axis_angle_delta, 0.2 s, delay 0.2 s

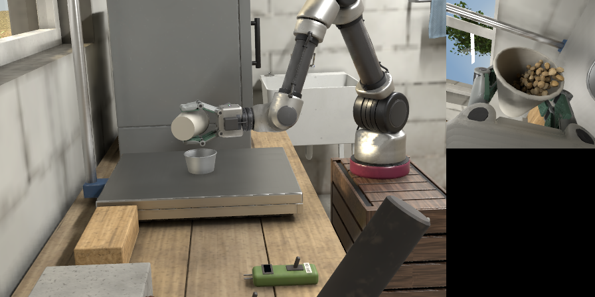R 837 142 182, 99 17 0, 0 0 -100, 74. Camera 744 1703 528, 0 -97 -26, -100 1 -4

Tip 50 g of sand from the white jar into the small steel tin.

position: -0.5 -1.6 0.0; rotation: 1.00 -0.06 -0.03 0.5; gripper: 7.0
